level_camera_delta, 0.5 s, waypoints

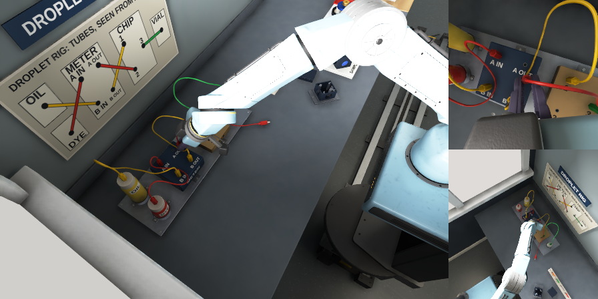R -158 617 391, -59 81 3, 5 0 100, 12. Camera 1545, -5 85 52, 100 6 0

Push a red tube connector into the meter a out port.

R477503500500500500488
